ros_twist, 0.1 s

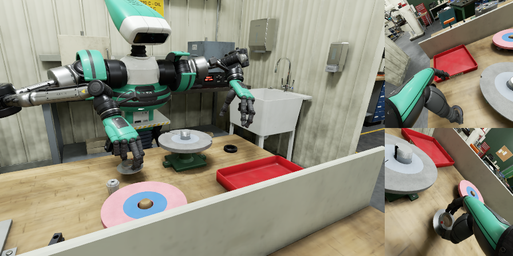R 445 -193 51, 0 0 -100, 97 24 0, 43, tips 14 18 124, 24 75 125, 7 77 125, -10 43 56, -22 42 51. L 486 166 140, -2 -27 -96, -100 -2 2, 96, tips 16 12 123, 24 -106 124, 6 -106 126, -10 -40 66, -21 -39 59. Base. Camera 1045 -377 365, -79 52 -33, 55 84 2

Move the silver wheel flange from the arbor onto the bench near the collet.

right_twist: {linear: {x: -0.004, y: 0.003, z: -0.085}, angular: {x: 0.00, y: 0.00, z: 0.00}}
right_gripper: {position: 0.028}
right_thumb: {thumb_x: 0.000, thumb_y: 0.000, thumb_z: 0.000}
right_index: {index_x: 0.000, index_y: 0.000, index_z: 0.000}
right_middle: {middle_x: 0.000, middle_y: 0.000, middle_z: 0.000}
right_ring: {ring_x: 0.000, ring_y: 0.000, ring_z: 0.000}
right_little: {little_x: 0.000, little_y: 0.000, little_z: 0.000}
left_twist: {linear: {x: 0.016, y: -0.018, z: 0.006}, angular: {x: -0.16, y: -0.06, z: -0.34}}
left_gripper: {position: 0.096}
left_thumb: {thumb_x: 0.000, thumb_y: 0.000, thumb_z: 0.000}
left_index: {index_x: 0.000, index_y: 0.000, index_z: 0.000}
left_middle: {middle_x: 0.000, middle_y: 0.000, middle_z: 0.000}
left_ring: {ring_x: 0.000, ring_y: 0.000, ring_z: 0.000}
left_little: {little_x: 0.000, little_y: 0.000, little_z: 0.000}
cmd_vel: {linear: {x: 0.000, y: 0.000}, angular: {z: 0.00}}
